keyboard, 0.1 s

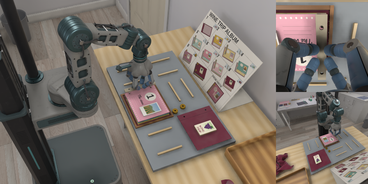R 4 1022 968, 0 100 0, 41 0 91, 20, tips 0 -20 155, 19 0 155, 0 19 155, -20 0 155. Base. Camera 1111, 0 74 67, 100 0 0

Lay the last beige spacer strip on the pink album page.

> f2 x15
